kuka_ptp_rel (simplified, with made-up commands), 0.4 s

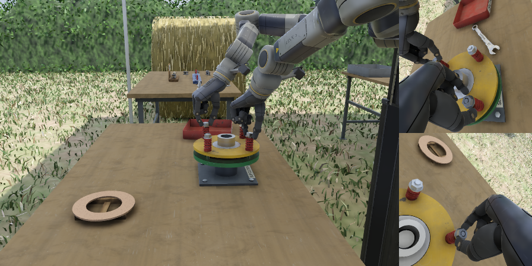R joints 32 91 -109 103 49 -54 72, 503 -58 154, 1 0 -100, 95 30 0, 5, tips 16 33 124, 15 62 125, 6 44 69, -10 40 61, -21 40 56. L joints 45 98 -115 117 76 -28 15, 383 62 152, -1 0 -100, -44 90 1, 14, tips 15 -27 124, 15 -69 125, 7 -43 72, -10 -42 63, -22 -40 56. Torso joints 641. Base. Camera 551 992 424, -2 -96 -28, -100 3 -1

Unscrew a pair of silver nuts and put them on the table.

R: PTP_REL {A1 2.63, A2 5.40, A3 -4.89, A4 -3.56, A5 17.79, A6 19.47, A7 -30.47}
R: GRIP(0.0)
R: SET_thumb({thumb_x 0.5, thumb_y 4.9, thumb_z -1.2})
R: SET_index({index_x 1.9, index_y -6.1, index_z -1.8})
R: SET_middle({middle_x 0.2, middle_y 1.2, middle_z -3.7})
R: SET_ring({ring_x -0.9, ring_y 1.7, ring_z -2.7})
R: SET_little({little_x 0.8, little_y 0.3, little_z -1.4})
L: PTP_REL {A1 0.66, A2 -6.49, A3 5.83, A4 -8.16, A5 27.54, A6 -11.02, A7 -46.30}
L: GRIP(14.1)
L: SET_ring({ring_x 0.1, ring_y 1.2, ring_z 2.1})
L: SET_little({little_x -0.7, little_y -0.2, little_z 2.9})
